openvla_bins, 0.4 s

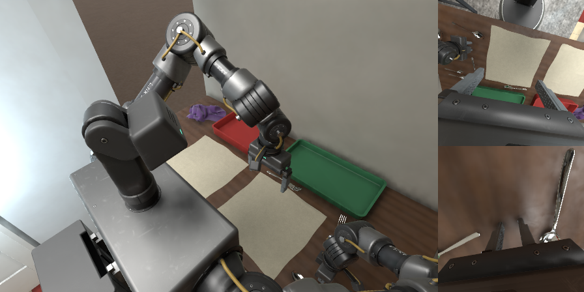R 372 456 817, 9 73 68, -71 52 -46, 30. L 148 94 708, 9 72 68, -67 -46 58, 110. Base. Camera 1755, -9 -72 -68

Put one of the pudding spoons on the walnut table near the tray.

125 114 113 128 129 129 82 128 128 128 128 128 128 255 128 128 128
